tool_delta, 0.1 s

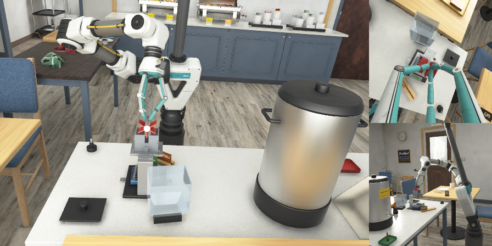R -93 439 900, -2 89 -46, -100 -3 -1, 0, tips 0 -8 198, 3 3 199, -4 3 199. Base. Camera 700, 3 45 89, 100 -8 0

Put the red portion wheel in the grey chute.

R501500502500492500530t500521491i474484485m526484486 B500500500
